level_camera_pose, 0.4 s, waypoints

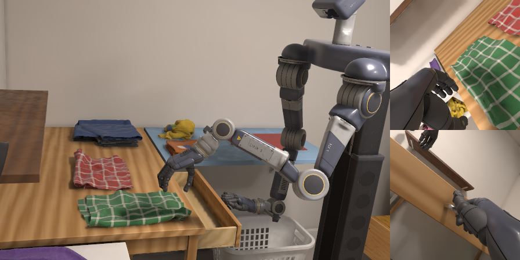R 183 785 1592, -81 53 -23, -51 -85 -16, 0, tips 54 100 78, 22 60 95, 4 57 92, -13 61 98, -31 62 73. L -13 540 1259, -7 100 -1, 99 7 11, 51, tips 14 -14 124, 21 -79 125, 4 -80 125, -12 -80 121, -28 -82 110. Base. Camera 1493, 2 27 96, 100 -9 0
R546696648419553477449415484000t500500500i500500500m500500500r500500500l500500500 L497635565493600499599507511051t500500500i500500500m500500500r500500500l500500500 B500500500

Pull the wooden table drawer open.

R555697651419553476449415485000i500499499m500499499r500499499l500498500 L497635565493600499599507511052i500500499
